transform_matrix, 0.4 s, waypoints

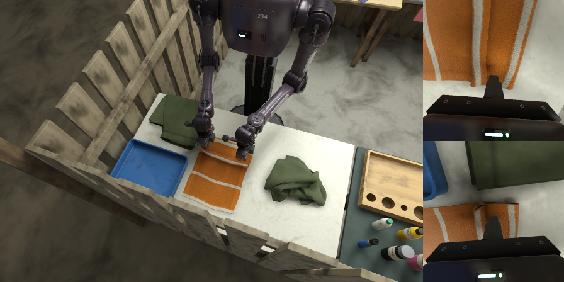R 458 -116 48, 0 0 -100, -100 1 0, 0. L 461 76 47, 0 0 -100, -100 0 0, 0. Base. Camera 951 209 1211, -39 -24 -89, -35 93 -9
right matrix: -0.008 -1.000 -0.002 0.458 -1.000 0.008 0.002 -0.116 -0.002 0.002 -1.000 0.048; gripper: 0.000
left matrix: -0.004 -1.000 0.002 0.461 -1.000 0.004 0.000 0.076 0.000 -0.002 -1.000 0.047; gripper: 0.000
base: 0.000 0.000 0.000

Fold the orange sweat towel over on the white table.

right matrix: -0.008 -1.000 -0.020 0.452 -1.000 0.008 0.002 -0.116 -0.002 0.020 -1.000 0.029
left matrix: -0.005 -1.000 0.000 0.455 -1.000 0.005 -0.002 0.076 0.002 0.000 -1.000 0.029
base: 0.000 -0.001 -0.001
